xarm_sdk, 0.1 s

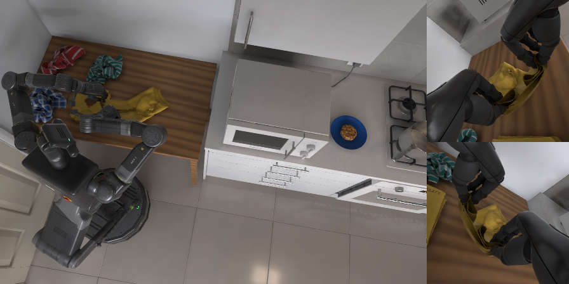R 371 11 980, 7 0 -100, 100 3 7, 0, tips 15 42 124, 22 54 126, 5 55 125, -13 47 122, -28 49 109. L 428 110 981, 5 -6 -100, -66 74 -7, 0, tips 16 -42 123, 22 -54 127, 5 -52 125, -12 -47 121, -27 -49 110. Base. Camera 31 -696 2441, 32 13 -94, 49 -87 5
right.set_servo_cartesian([371.1, 10.5, 980.2, 175.9, -0.2, 91.6])
right.set_gripper_position(0)
right.move_thumb(14.9, 42.0, 124.4)
right.move_index(22.1, 54.2, 126.4)
right.move_middle(4.6, 54.6, 125.4)
right.move_ring(-12.6, 46.7, 121.7)
right.move_little(-28.0, 48.8, 109.1)
left.set_servo_cartesian([428.2, 110.3, 980.6, -175.7, 0.0, -138.3])
left.set_gripper_position(0)
left.move_thumb(15.7, -41.8, 123.4)
left.move_index(21.5, -54.0, 126.7)
left.move_middle(4.6, -51.6, 125.5)
left.move_ring(-12.1, -47.2, 121.4)
left.move_little(-27.1, -48.9, 109.6)
base.move(0.0, 0.0, 0.0)

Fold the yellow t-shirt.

right.set_servo_cartesian([365.2, -1.0, 985.2, 176.0, -0.1, 92.5])
right.move_thumb(19.9, 79.7, 102.7)
right.move_index(18.8, 30.8, 115.4)
right.move_middle(4.9, 43.7, 120.1)
right.move_ring(-12.6, 46.6, 121.7)
right.move_little(-28.0, 48.7, 109.1)
left.set_servo_cartesian([420.6, 99.6, 986.5, -175.7, -0.1, -137.5])
left.move_thumb(19.8, -74.9, 104.9)
left.move_index(18.9, -28.9, 114.7)
left.move_middle(5.0, -40.6, 119.4)
left.move_ring(-12.1, -47.1, 121.4)
left.move_little(-27.0, -48.9, 109.6)
base.move(0.0, -0.1, 0.0)
